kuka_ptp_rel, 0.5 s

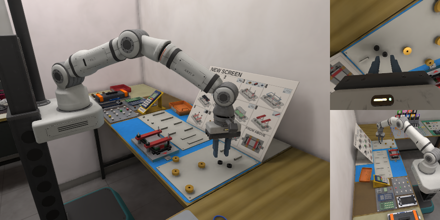R joints 59 65 56 0 60 -124, 430 -612 870, 0 1 -100, -91 42 1, 30. Torso joints 543. Base. Camera -90 -1068 1305, 49 79 -37, 84 -54 -3

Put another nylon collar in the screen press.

PTP_REL {A1 0.01, A2 1.27, A3 -0.43, A4 0.00, A5 -0.80, A6 -0.01}
